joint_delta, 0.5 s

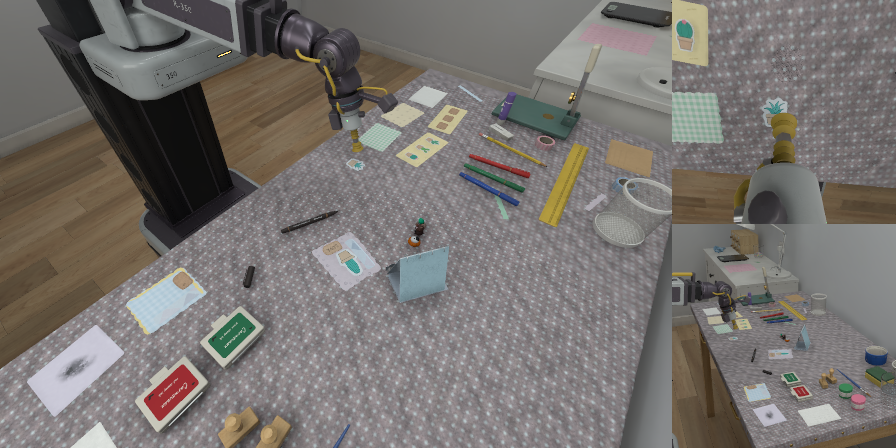R joints -10 82 12 12 0 -67 -9, 593 98 56, 26 4 -96, 32 -95 5, 40. Torso joints 560. Camera 933 -381 490, -42 50 -76, 77 64 0

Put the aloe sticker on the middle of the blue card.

R485490505505502461490500
